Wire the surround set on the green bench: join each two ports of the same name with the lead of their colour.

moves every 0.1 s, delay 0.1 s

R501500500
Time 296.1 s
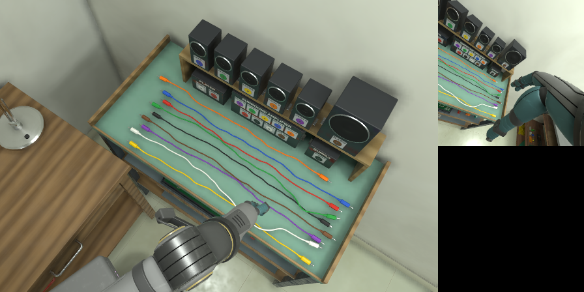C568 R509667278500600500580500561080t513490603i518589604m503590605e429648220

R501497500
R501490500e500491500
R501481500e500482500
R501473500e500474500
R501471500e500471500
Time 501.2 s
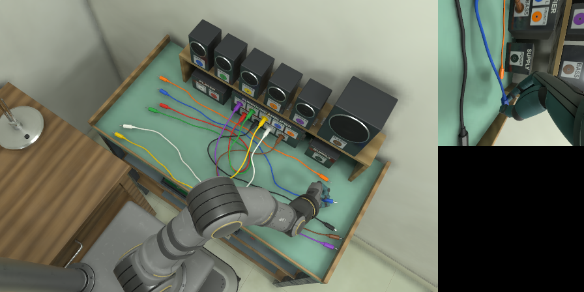C568 R578754311568572489521496598002t513528604i514549605m506537555e499653282

R449482498500474501500i502488496
R452484501500474502500t501513495i502487495
R455485505500475502500
R460487511500475502500
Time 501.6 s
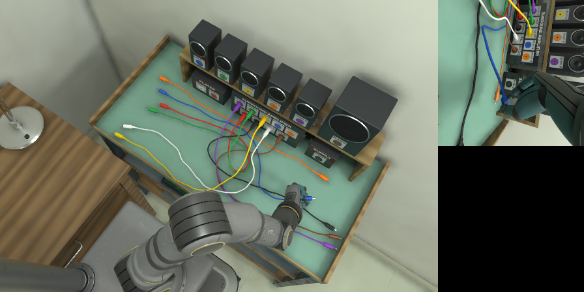C568 R560747310568572510490496599002t512529604i513549605m506537553e492646274

R464488516500475501500
R469489523500474501500
R472491529500474501500
R477492536500475501500t502511497i502489496
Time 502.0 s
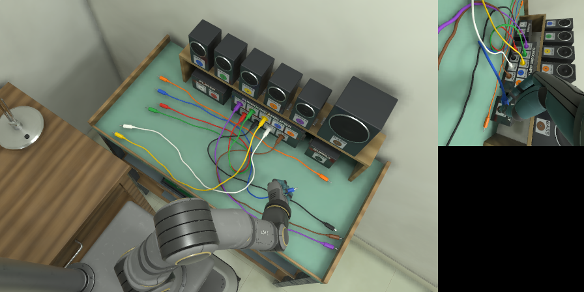C568 R547743315562573528463496593001t512529604i513549605m506537553e488643271

R481494541500475501500t501507498i501493498
R484495546500475501500t501505499i501494499
R486496549500475501500m500500501
R488496551500475501500i501494498
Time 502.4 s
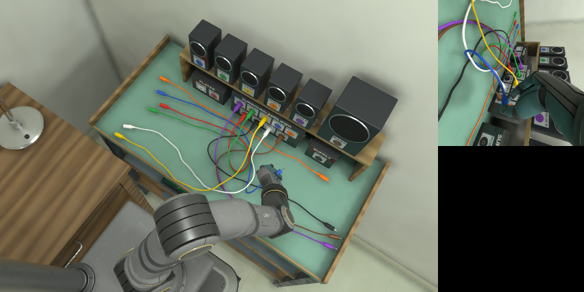C568 R540741328552574544439496579002t512528604i513549605m506537553e488644274

R490498551500476501500
R494502549500479501500
R499508545500483500500t501508498i501494498
R505514538500489500500t501510497i501492497
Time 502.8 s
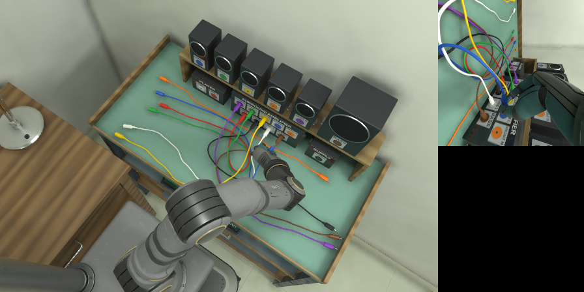C568 R537740343539574554422495563003t512527605i513548605m506537554e493649281

R510517530t501511497i501491497m500500499
R511515522t502512496i502489496
R511510517t502511497i502491497
Rt501506498i501495498
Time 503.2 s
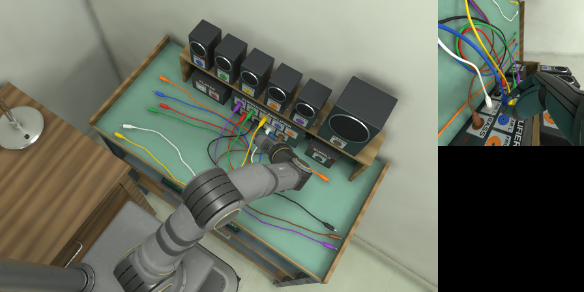C568 R538745355532575559415495552002t512528604i513548605m506538554e498656287

R504502505
Rm500500501
hold
hold
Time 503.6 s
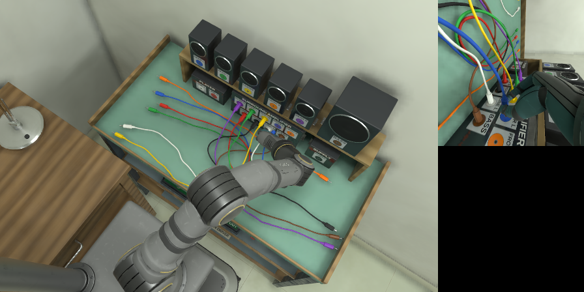C568 R540747358532574559415495552002t512528604i514549605m506537553e500658289

R502500502
R503500503
R504500505
R504500505
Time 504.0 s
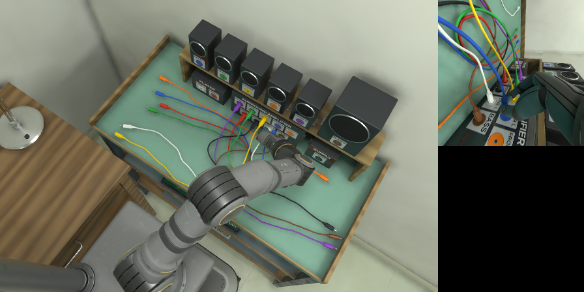C568 R540747359532574559415495553002t512528604i514549605m506537554e500658289

R504499505
R504499504
R503499503
hold
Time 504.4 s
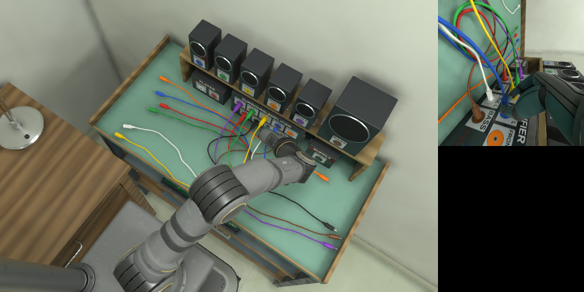C568 R542747360532574559415495552002t512528604i514549605m506537554e501659290

hold
Rt501507498i501494498
Rt501508498i501492498
Rt501510497i501491497m500500499
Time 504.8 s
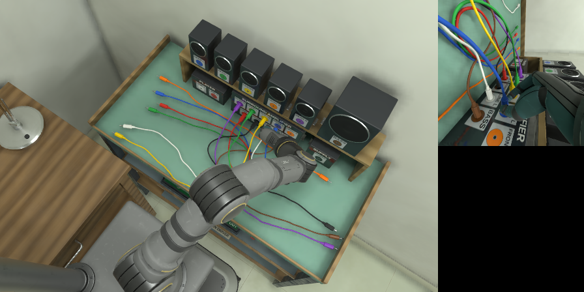C568 R542746360532574559415495552002t513528604i514549605m506537554e501659290

Rt501512496i501489496
R501501502500501500500t501513496i502488496
R502502504500502500500
R503502506
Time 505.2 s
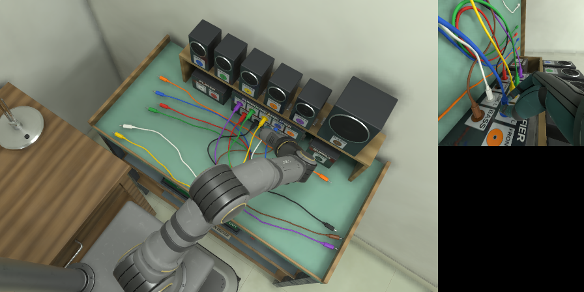C568 R542747361532574559415495553002t513529604i513548605m506537553e501659290

R504501508500502500500i502487495
hold
hold
hold
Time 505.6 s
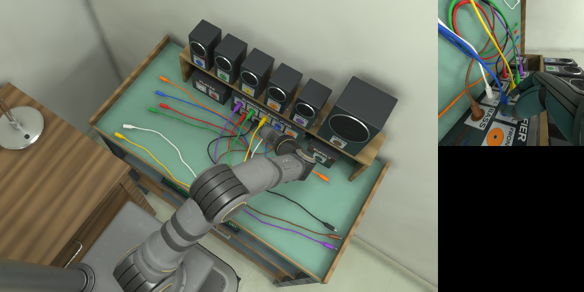C568 R542747362533574558416495554001t513529604i514548605m506537553e501660291

hold
R504501504501497500500t501520493i503482492
R505501505501493500500t501523490i503479489
R507501506500490500500t501524490i504478489
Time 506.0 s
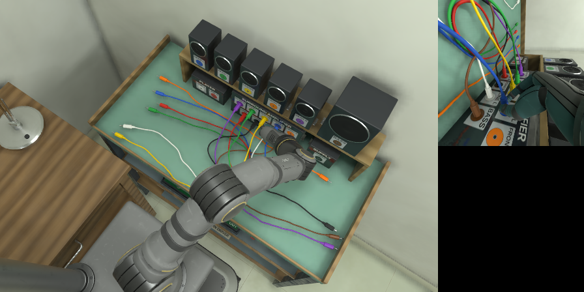C568 R543747362532574559416495553001t514529604i513548605m506537553e501660291

R508502506500489500500
R508502506500490500500t500523490
R508502506500491500500
R508501507500493499500
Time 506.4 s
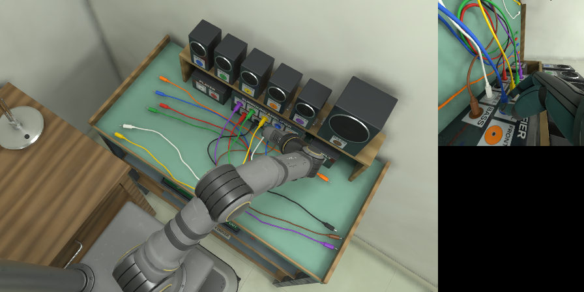C568 R543747363525574562410494544000t515530604i514548605m506537553e503664292

R507501507500494499500
Rt498520491
hold
R505502506
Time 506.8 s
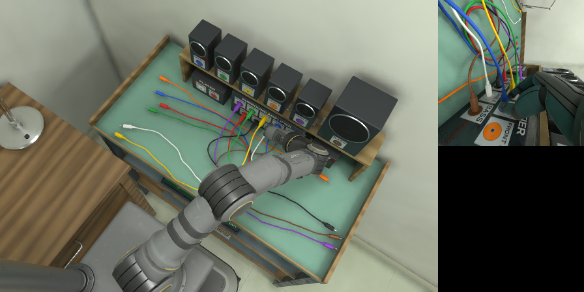C568 R544747363522574563408495538000t517531603i514549605m506537553e505666293

Rt496519492
Rt499521491
hold
hold
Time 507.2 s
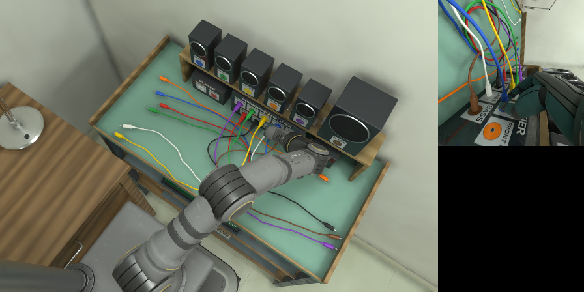C568 R544747363521574563407495537000t517532603i514550605m506537553e505667293

R505502506
R506502507
R506502508
R506502508
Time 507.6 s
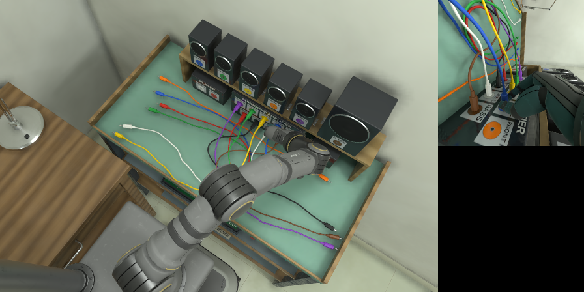C568 R544746363521574563407495537000t518532603i514550605m506537553e505667293

hold
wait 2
R506502508
hold
R506502509
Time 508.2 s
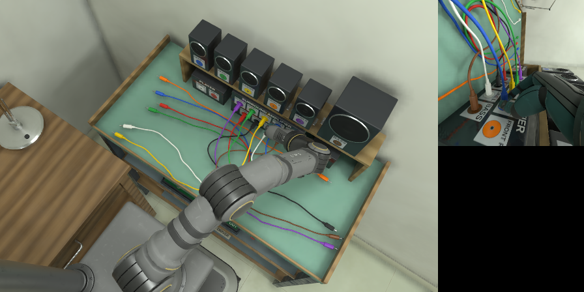C568 R545746364521575563407495537000t519533603i514550605m506537553e505667293

R506503509
R506503509
hold
hold
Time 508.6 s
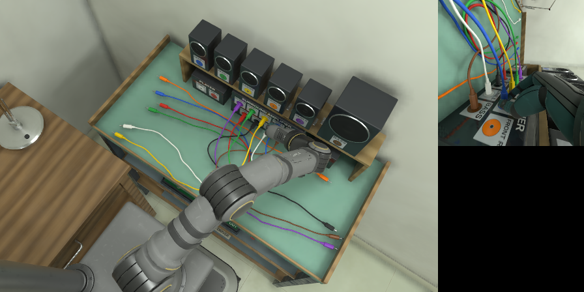C568 R545746364521575563407495537000t521534603i514551606m506537553e505668294

hold
R503503505
R501502502
R500501499
R498501497
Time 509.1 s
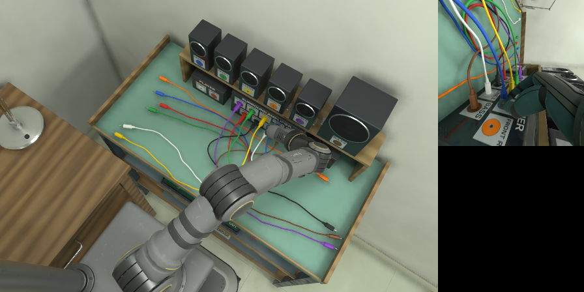C568 R545746364521574563407495537000t521534603i513550605m506537553e505667294

hold
hold
hold
hold
R500500500t498515494i503481493
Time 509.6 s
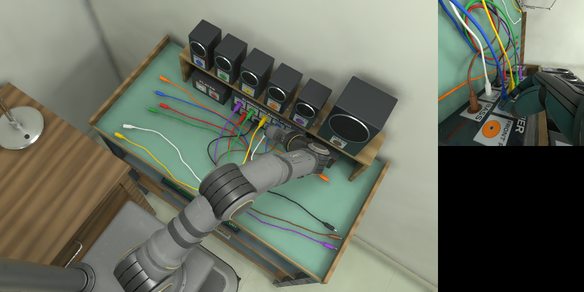C568 R545746363522574564408495538000t519533603i513550606m506537553e505666293

R501500500t499505498i501493498
R500500500500505500500t500499500i500501500
R500500500500510500500t500499500
R498497500500511500500t500498500i500501499
R497494498500510500500t500498500i500501499
R495487495500512500500t499493500i500505499m500500501
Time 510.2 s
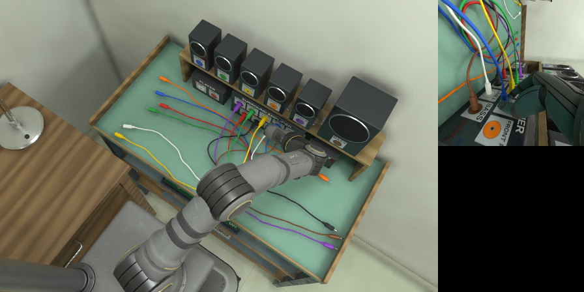C568 R545746363527574562411495545001t519531603i513553606m506537553e503664292

R493481491500515500500t496491501i500505500m500499504
R492476487500518500500t495492501
R494475484500521500500t495495501m499500505
R501479481500523500500m499500505
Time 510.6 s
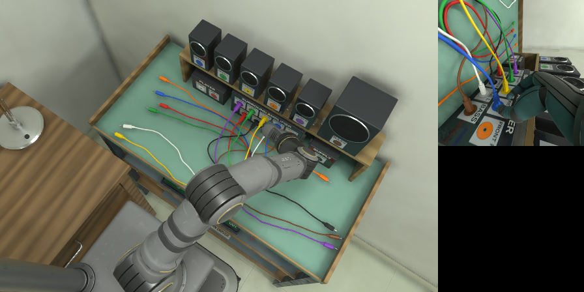C568 R543741361536574557418495557011t516523604i513557605m506537556e498656289

R510485478500524500500t498499500m500500502
R520491477500524499500m500500502
R527495476500524499500m500500502
R531499477500525499500
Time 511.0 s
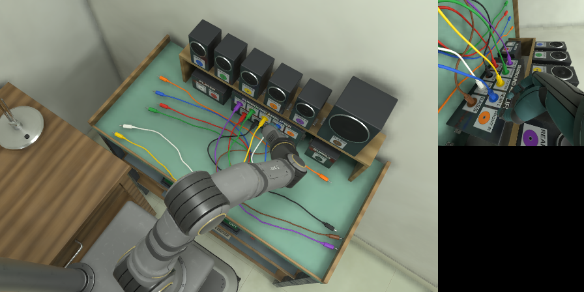C568 R545735354549574546436495576013t513521604i513558605m505536560e491649283

R533501477500525500500m500500502
R533505477500525500500
R533508478500525499500
R531512479500525499500
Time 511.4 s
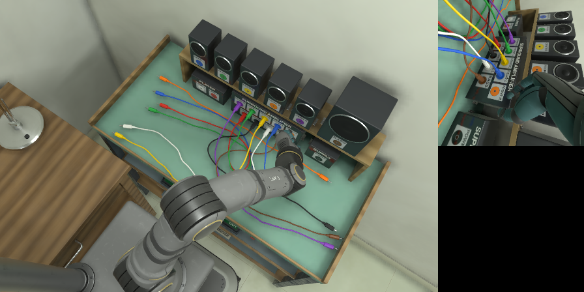C568 R556735347560573531458495591013t513521604i513558605m505536562e490647281

R530516480500525499500
R529519481500525499500
R529522481500525499500
R528525482500525499500
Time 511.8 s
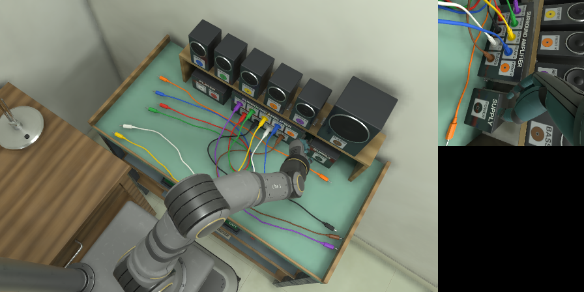C568 R566740339567573514484495599013t513521604i513558605m505536562e492649283

R528526482500525499500
R526528484500525499500
R523529487500524499500
R518530491500523499500
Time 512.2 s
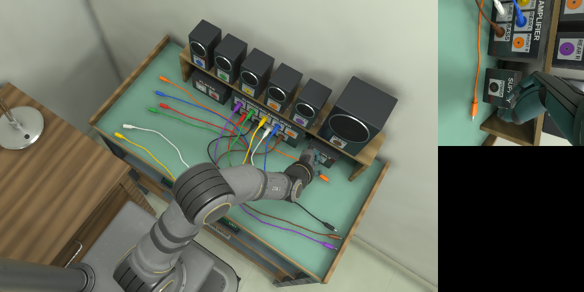C568 R574748333569572496511495599013t513521604i513558605m505536562e494654290

R513528495500520499500
R508523497500516499500
R504516499500511499500
R502509500
